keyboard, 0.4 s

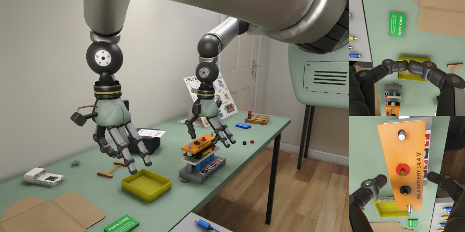R 100 311 803, -3 100 -2, 79 1 -61, 61, tips 0 -40 139, 23 101 130, 0 39 140, -23 102 130. L -148 253 538, 1 100 -1, -80 1 60, 0, tips 0 10 129, 23 -91 138, 0 -5 130, -23 -91 138. Base. Camera 428, 0 27 96, 100 1 0

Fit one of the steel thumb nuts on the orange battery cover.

R> d25 r24 w34 i1 l1 thumb 0 -1 0 ring 0 1 -1
